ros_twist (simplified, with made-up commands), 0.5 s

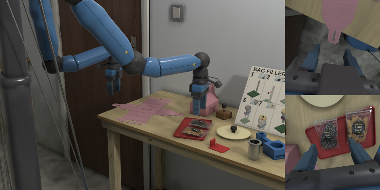R 613 -276 91, 0 0 -100, -85 -53 0, 76. L 429 211 79, 0 0 -100, -84 -53 0, 60. Base. Camera -432 -1548 702, 48 82 -32, 86 -51 -1

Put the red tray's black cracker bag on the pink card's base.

right_twist: {linear: {x: 0.000, y: 0.000, z: 0.000}, angular: {x: 0.00, y: 0.00, z: 0.00}}
right_gripper: {position: 0.076}
left_twist: {linear: {x: 0.000, y: 0.000, z: 0.000}, angular: {x: 0.00, y: 0.00, z: 0.00}}
left_gripper: {position: 0.060}
cmd_vel: {linear: {x: 0.005, y: -0.030}, angular: {z: 0.054}}
